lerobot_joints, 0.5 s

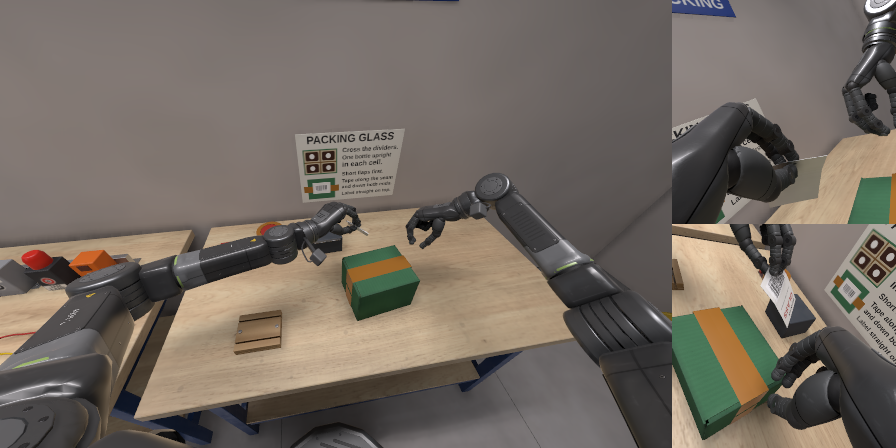R joints 70 23 -54 56 96 -78 -39, 575 -102 205, -20 16 -97, 39 92 7, 13, tips 15 33 125, 23 61 125, 6 61 125, -10 40 66, -21 39 60. L joints 53 48 -69 105 -14 -16 91, 562 81 243, 54 -55 -64, -62 27 -74, 0, tips 15 -39 123, 23 -51 124, 6 -53 124, -10 -43 56, -22 -42 51. Torso joints 374. Base. Head 13 40. Camera 77 20 656, 74 18 -65, 23 -97 0
{"right_j1.pos": 69.5, "right_j2.pos": 23.5, "right_j3.pos": -53.9, "right_j4.pos": 56.2, "right_j5.pos": 95.7, "right_j6.pos": -78.2, "right_j7.pos": -39.5, "right_grip.pos": 14, "right_thumb_x.pos": 15.2, "right_thumb_y.pos": 32.6, "right_thumb_z.pos": 124.5, "right_index_x.pos": 23.3, "right_index_y.pos": 61.0, "right_index_z.pos": 125.4, "right_middle_x.pos": 6.5, "right_middle_y.pos": 60.7, "right_middle_z.pos": 125.5, "right_ring_x.pos": -9.8, "right_ring_y.pos": 40.2, "right_ring_z.pos": 66.5, "right_little_x.pos": -21.2, "right_little_y.pos": 39.4, "right_little_z.pos": 60.1, "left_j1.pos": 53.3, "left_j2.pos": 48.2, "left_j3.pos": -68.5, "left_j4.pos": 105.2, "left_j5.pos": -13.7, "left_j6.pos": -16.0, "left_j7.pos": 90.6, "left_grip.pos": 0, "left_thumb_x.pos": 15.0, "left_thumb_y.pos": -39.0, "left_thumb_z.pos": 123.2, "left_index_x.pos": 23.3, "left_index_y.pos": -51.0, "left_index_z.pos": 124.1, "left_middle_x.pos": 5.7, "left_middle_y.pos": -53.0, "left_middle_z.pos": 123.6, "left_ring_x.pos": -10.0, "left_ring_y.pos": -42.8, "left_ring_z.pos": 56.1, "left_little_x.pos": -21.7, "left_little_y.pos": -41.8, "left_little_z.pos": 51.3, "t1.pos": 374.5, "forward.pos": 0.0, "left.pos": 0.0, "turn_left.pos": 0.0, "pan.pos": 13.4, "tilt.pos": 39.9}

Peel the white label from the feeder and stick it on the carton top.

{"right_j1.pos": 69.5, "right_j2.pos": 23.5, "right_j3.pos": -53.9, "right_j4.pos": 56.3, "right_j5.pos": 95.7, "right_j6.pos": -78.2, "right_j7.pos": -39.5, "right_grip.pos": 13, "right_thumb_x.pos": 15.4, "right_thumb_y.pos": 33.3, "right_thumb_z.pos": 124.9, "right_index_x.pos": 23.3, "right_index_y.pos": 61.1, "right_index_z.pos": 125.3, "right_middle_x.pos": 6.5, "right_middle_y.pos": 61.3, "right_middle_z.pos": 124.8, "right_ring_x.pos": -9.8, "right_ring_y.pos": 40.2, "right_ring_z.pos": 66.5, "right_little_x.pos": -21.0, "right_little_y.pos": 39.4, "right_little_z.pos": 60.2, "left_j1.pos": 56.7, "left_j2.pos": 45.4, "left_j3.pos": -70.3, "left_j4.pos": 95.3, "left_j5.pos": -9.0, "left_j6.pos": 11.4, "left_j7.pos": 93.0, "left_grip.pos": 0, "left_thumb_x.pos": 14.4, "left_thumb_y.pos": -41.4, "left_thumb_z.pos": 122.7, "left_index_x.pos": 22.5, "left_index_y.pos": -49.3, "left_index_z.pos": 123.7, "left_middle_x.pos": 5.7, "left_middle_y.pos": -50.0, "left_middle_z.pos": 122.6, "left_ring_x.pos": -10.1, "left_ring_y.pos": -43.1, "left_ring_z.pos": 55.9, "left_little_x.pos": -21.1, "left_little_y.pos": -40.9, "left_little_z.pos": 52.0, "t1.pos": 374.5, "forward.pos": 0.1, "left.pos": 0.1, "turn_left.pos": 0.0, "pan.pos": 13.3, "tilt.pos": 39.9}
